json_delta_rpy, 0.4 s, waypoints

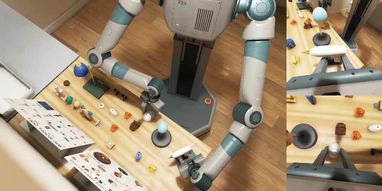R 396 -123 29, 19 -9 -98, -44 -90 0, 52. L 546 116 59, -59 -38 -71, -69 70 20, 48. Base. Camera 978 92 1423, -44 -18 -88, -32 95 -3

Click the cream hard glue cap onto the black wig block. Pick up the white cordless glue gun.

{"right": {"position": {"x": 19.1, "y": 23.0, "z": 119.3}, "rotation": {"roll": 0.4, "pitch": 2.5, "yaw": 11.2}, "grip": 0.36}, "left": {"position": {"x": -28.1, "y": 16.9, "z": 79.4}, "rotation": {"roll": 10.8, "pitch": 10.7, "yaw": -3.8}, "grip": 0.37}, "base": {"forward": 0.1, "left": 0.0, "turn_left": 0.0}}
